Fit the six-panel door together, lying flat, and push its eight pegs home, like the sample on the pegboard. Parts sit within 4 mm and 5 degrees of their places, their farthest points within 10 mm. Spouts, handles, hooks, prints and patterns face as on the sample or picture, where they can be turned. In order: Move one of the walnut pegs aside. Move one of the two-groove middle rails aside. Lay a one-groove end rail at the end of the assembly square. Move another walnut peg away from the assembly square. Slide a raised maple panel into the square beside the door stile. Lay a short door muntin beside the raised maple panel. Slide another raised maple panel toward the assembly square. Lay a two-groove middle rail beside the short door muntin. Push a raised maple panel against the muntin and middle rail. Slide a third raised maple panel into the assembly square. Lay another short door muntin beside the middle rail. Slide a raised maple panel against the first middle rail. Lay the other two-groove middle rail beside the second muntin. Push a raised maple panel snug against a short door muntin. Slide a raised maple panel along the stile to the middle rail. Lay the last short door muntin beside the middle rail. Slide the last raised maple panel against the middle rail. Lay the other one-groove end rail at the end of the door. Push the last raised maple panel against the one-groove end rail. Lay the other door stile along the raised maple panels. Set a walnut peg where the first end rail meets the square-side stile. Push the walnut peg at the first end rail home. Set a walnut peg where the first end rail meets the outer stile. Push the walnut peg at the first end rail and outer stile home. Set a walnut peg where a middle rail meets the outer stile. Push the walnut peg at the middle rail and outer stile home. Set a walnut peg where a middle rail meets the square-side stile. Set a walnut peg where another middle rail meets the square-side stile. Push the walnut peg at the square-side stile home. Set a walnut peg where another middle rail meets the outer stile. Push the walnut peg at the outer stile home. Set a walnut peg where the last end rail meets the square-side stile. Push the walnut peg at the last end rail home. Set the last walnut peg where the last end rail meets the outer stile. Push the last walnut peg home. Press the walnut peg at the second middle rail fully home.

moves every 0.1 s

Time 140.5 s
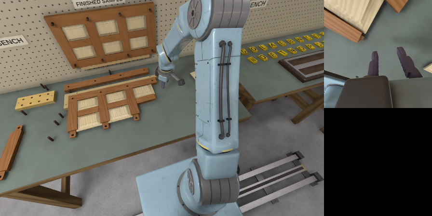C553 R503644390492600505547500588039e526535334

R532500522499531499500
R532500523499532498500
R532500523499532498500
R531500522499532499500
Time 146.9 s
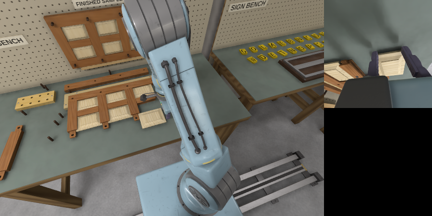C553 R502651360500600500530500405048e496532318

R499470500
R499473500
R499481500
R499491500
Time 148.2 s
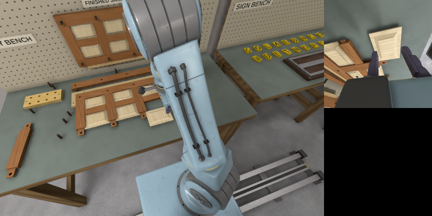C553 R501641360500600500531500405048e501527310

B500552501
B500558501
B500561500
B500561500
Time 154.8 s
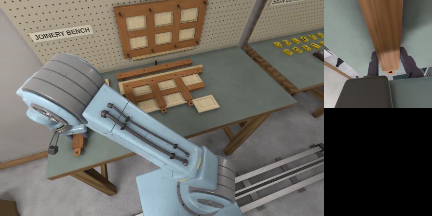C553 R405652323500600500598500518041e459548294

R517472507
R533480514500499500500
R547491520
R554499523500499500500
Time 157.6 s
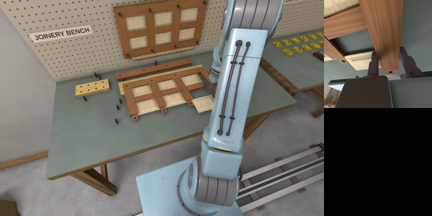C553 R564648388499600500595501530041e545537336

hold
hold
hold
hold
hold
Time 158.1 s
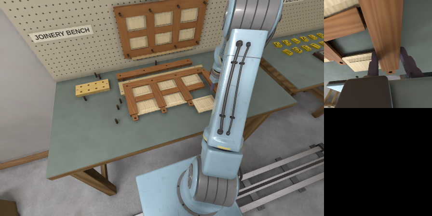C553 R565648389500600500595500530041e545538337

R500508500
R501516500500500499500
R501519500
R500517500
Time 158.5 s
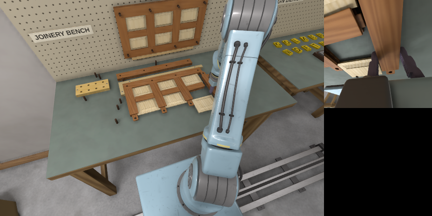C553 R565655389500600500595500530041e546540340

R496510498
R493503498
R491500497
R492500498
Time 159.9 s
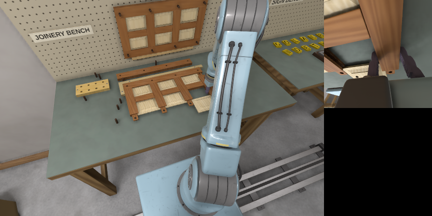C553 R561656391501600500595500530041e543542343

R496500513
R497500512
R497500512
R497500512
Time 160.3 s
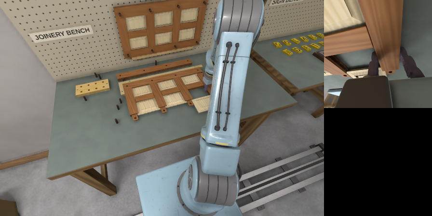C553 R560656395501600500595500530041e542544345

R496500512
R497500512
R497500512
R497500513
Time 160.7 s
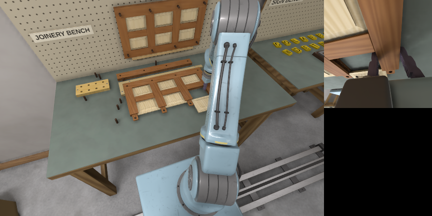C553 R559656397501600499596500529041e542545347

hold
R497500512503499501500
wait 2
R499500507503499501510
R501499502503499501509
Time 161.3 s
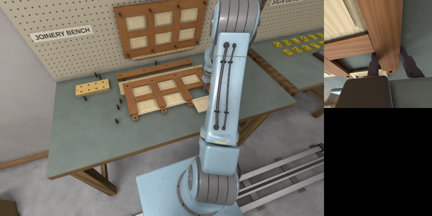C553 R559656397501600499596500529044e542545346

R501499501
hold
hold
hold
hold
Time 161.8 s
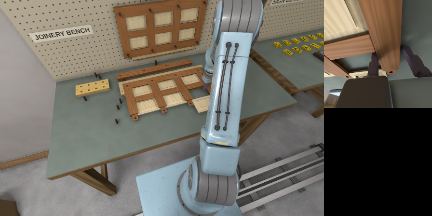C553 R559656397500600500596500529051e543544345

hold
R500492500
R499483499
R498477494
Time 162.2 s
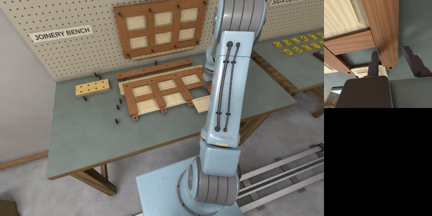C553 R559651396500600501596500529051e542542343

R497478487
R496486472
R494495457
R493499447
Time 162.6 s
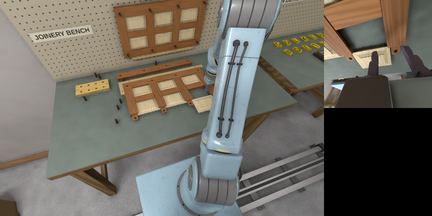C553 R557646382500600501596500529051e541534333

R492500444
R492502444
R493504449
R495506464
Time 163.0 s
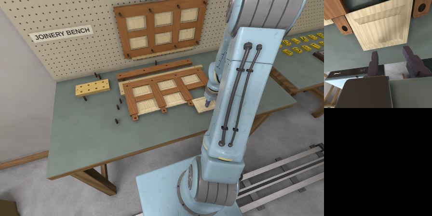C553 R553648359500600501596500529051e540526321

R496507478
R498505489
R500502497500499499500
hold
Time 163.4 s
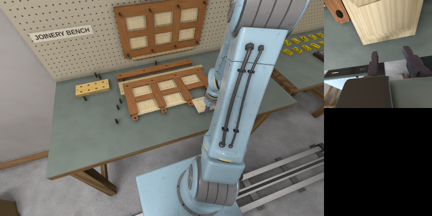C553 R553649355500600501595499530051e540525320

hold
R500506501
R499513501
R500515501
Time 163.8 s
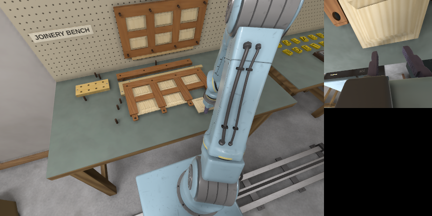C553 R552653355501600501595499530051e540527322

R500513501
R498508507
R495503514
R493500522
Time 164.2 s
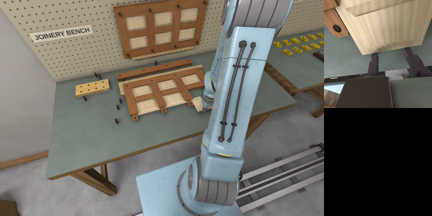C553 R551656360501600501595499530051e540530327

R491500528
R490500530
R490500529
R493500524
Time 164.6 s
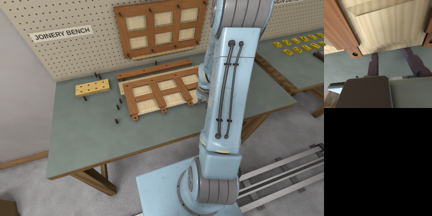C553 R547656371501600501595499530051e537533333

R495500517
R497500508
hold
R500500501
hold
R500499500
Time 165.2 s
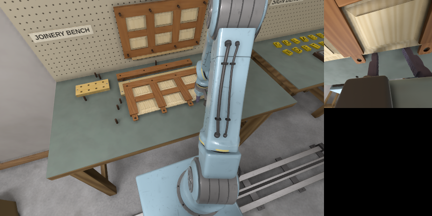C553 R546656375501600501595499530051e535535335

R501494497
R502487495
R502477496
R500469500
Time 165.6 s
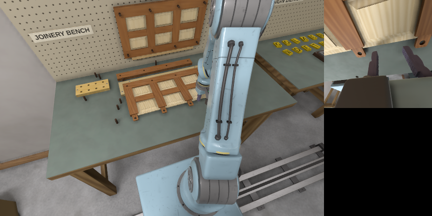C553 R547650374501600501595499530051e535531329

R499472503
R499480505e494494489
R499490504
hold
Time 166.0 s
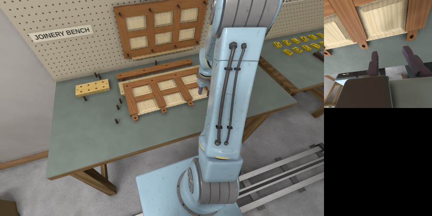C553 R546641375501600501595499530051e533527324

R500500500
hold
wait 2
B500503500
B500515500
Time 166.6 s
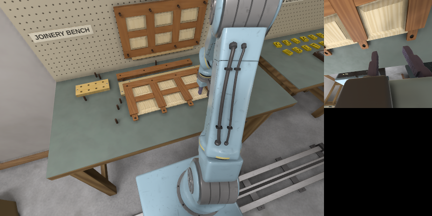C553 R546641375501600501595499530051e533527324

B500531500
B500544500
B500549500
B500548499
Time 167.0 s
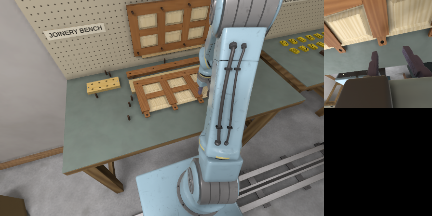C553 R546641375501600501595499530051e533527324

B500540499
B500527500
B500511500
hold
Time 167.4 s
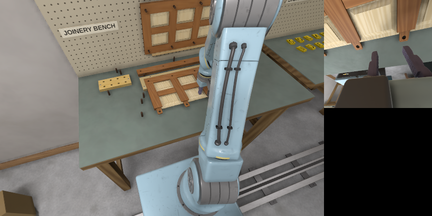C553 R546640375501600501595499530051e533527324

hold
hold
hold
hold
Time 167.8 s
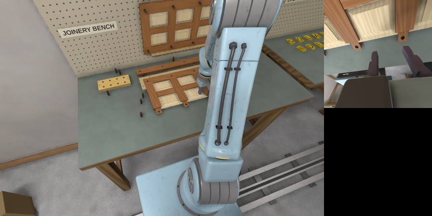C553 R546641375501600501595499530051e533527324

R500492500500500500508
R500484501
R498482504500503501500
R495486511499508502500
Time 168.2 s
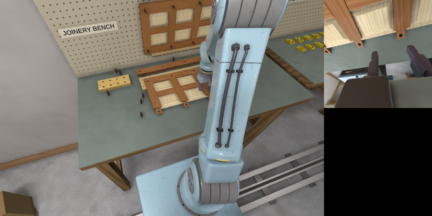C553 R545634377500600501596500527059e533526320

R490493524499516503500
R485498535499523504500
R482501542500527506500
R481501545500529507500
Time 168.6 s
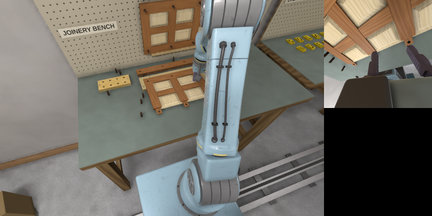C553 R539633392492600501599508492059e530530328

R481501545501530506500
R480500546502530506500
R481500546503530506500
R482501546503530506500
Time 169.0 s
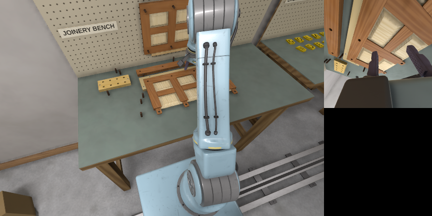C553 R532633410486599508587516454059e525539339

R482501546504530505500
R483500545505529504500
R483500546505530504500
R483501546506529504500
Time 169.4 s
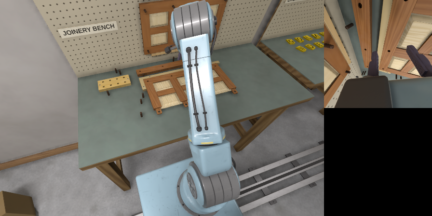C553 R523633433486596523552527419059e518548348

R484505543506526503500
R487510538505521502500
R490522531503512500500
R492532524501504500500
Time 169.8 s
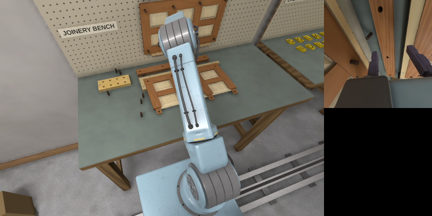C553 R517640448491595531529532410059e510561356

R494530517
R496520511
R498510505
hold
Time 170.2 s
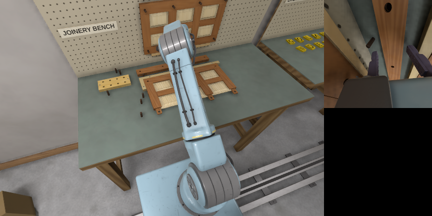C553 R516648453490595531529532410059e510571361

hold
hold
R505505501497500499495
R510510502495500498500
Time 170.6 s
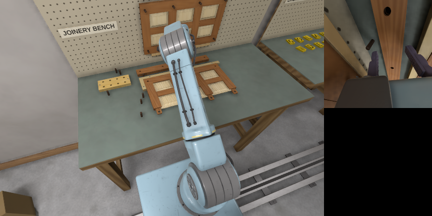C553 R516649453491595529530531410056e511572362

R509512501496500499500
R504510498
R501505498499500500500
hold
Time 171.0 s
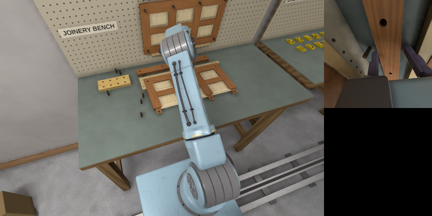C553 R519652452492596525530526408054e512575364

hold
hold
R500501501501500500460
R500501501501500500460
R499501500500500500460
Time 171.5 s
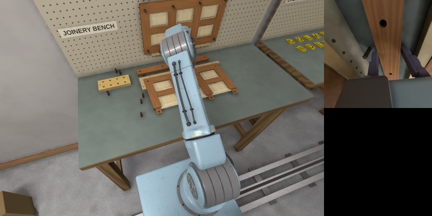C553 R519653453492596526530527408046e512575364

R499501500500500500490
R500501500500500500490
R500501500500500500490
hold
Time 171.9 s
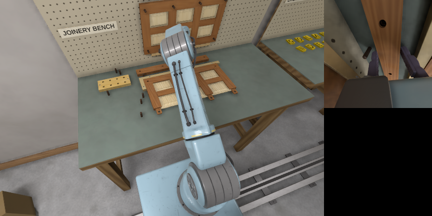C553 R519653453492596525530526408046e512575364

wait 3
R500492500
R500482500
R500471498
R502466494
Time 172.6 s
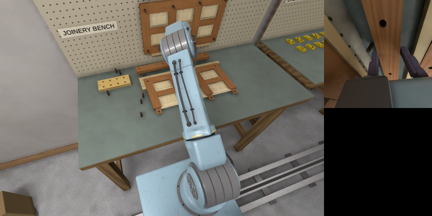C553 R519646452492596526530527408045e512572362

R507474482499500500500
R513487469
R518495457499500500500
R521497448498500499500
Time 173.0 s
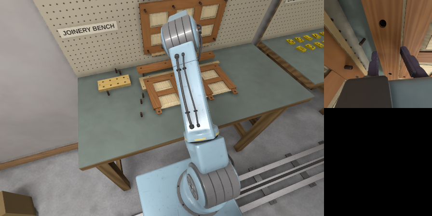C553 R524639440492597525530526408045e512557354

R521499444497500499500e503464472
R521500445
R522499444498500499500
R523498445497501499500
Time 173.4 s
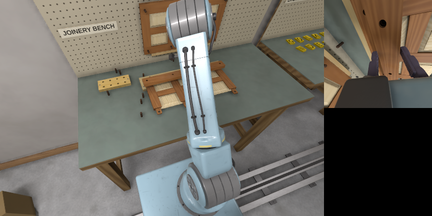C553 R533639416494597523530524408045e515542341

R522499444
R522499445498500500500
R522499445498500500500
R522501445497500500500
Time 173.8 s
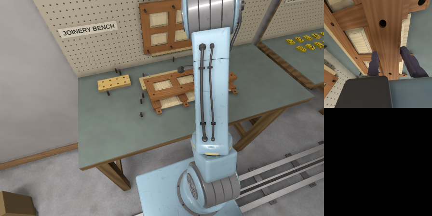C553 R543639391494598520530521407045e522531328

R520506450
R518511456
R513513470499501499500
R507513482
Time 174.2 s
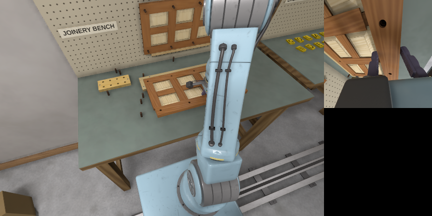C553 R550642373494598519530519407045e530526322

R503508492499500500500
R502502497
hold
hold
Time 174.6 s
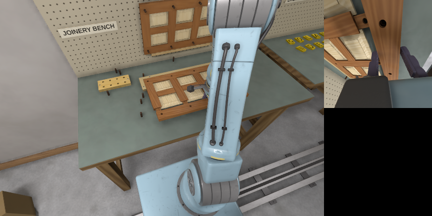C553 R551645370495598518530519406045e531527322

R500508501502500500500
R499515501505500501500
R500518500
R500515499
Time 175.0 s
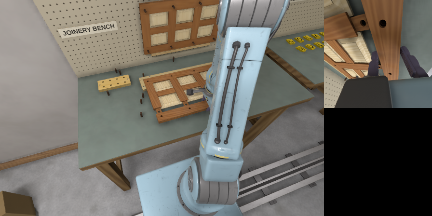C553 R551650370494597522529523407045e538528325

R498509504
R498503507
R497500509
R497500509
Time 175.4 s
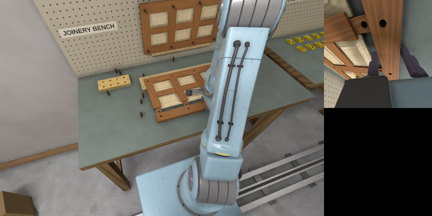C553 R550653373494597522529523407045e538531328

R498500506
hold
hold
hold
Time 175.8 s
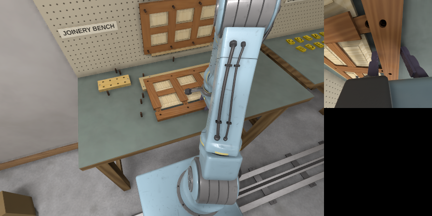C553 R550653374494597522529523407045e537531329

R499500501500499499510
R500500500500499499504
hold
hold
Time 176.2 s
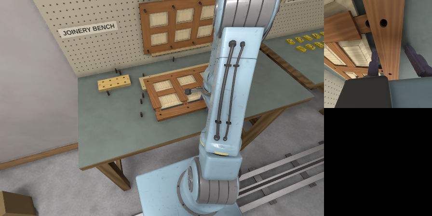C553 R550653374495597522530522407055e537531329

hold
hold
hold
hold
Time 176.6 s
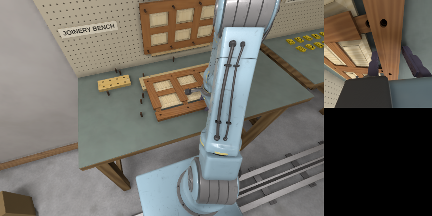C553 R550653374495597522530522407049e537531329

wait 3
R500500499
hold
hold
R500493500
R499486500500499500500
R498486497499492500500
